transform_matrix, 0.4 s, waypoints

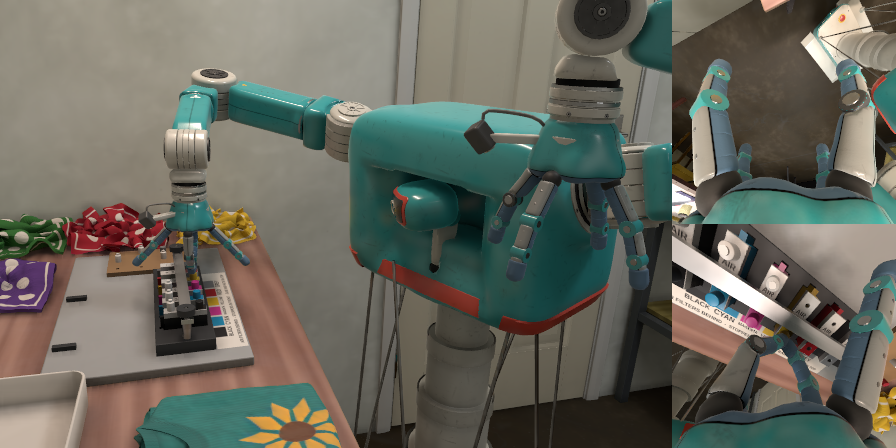R 378 -319 88, 1 1 -100, -55 -83 -2, 0, tips 0 -3 122, 95 0 110, 0 4 122, -95 0 110. L 314 334 301, 1 1 -100, 0 -100 -1, 126, tips 0 73 123, 73 0 123, 0 -73 123, -73 0 123. Base. Camera 817 598 488, -62 -73 -30, -77 64 3
right matrix: 0.832 -0.555 0.014 0.378 -0.555 -0.832 0.009 -0.319 0.007 -0.015 -1.000 0.088; gripper: 0.000; thumb: 0.000 -0.003 0.122; index: 0.095 0.000 0.110; middle: 0.000 0.004 0.122; ring: -0.095 0.000 0.110
left matrix: 1.000 -0.001 0.011 0.314 -0.001 -1.000 0.006 0.334 0.011 -0.006 -1.000 0.301; gripper: 0.126; thumb: 0.000 0.073 0.123; index: 0.073 0.000 0.123; middle: 0.000 -0.073 0.123; ring: -0.073 0.000 0.123
base: 0.000 0.000 0.000

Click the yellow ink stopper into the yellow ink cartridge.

right matrix: 0.832 -0.555 0.003 0.376 -0.555 -0.832 0.010 -0.320 -0.003 -0.010 -1.000 0.089; thumb: 0.000 0.024 0.097; index: 0.089 0.000 0.115; middle: 0.000 -0.033 0.082; ring: -0.089 0.000 0.115
left matrix: 1.000 -0.001 0.009 0.317 -0.002 -1.000 0.008 0.333 0.009 -0.008 -1.000 0.301
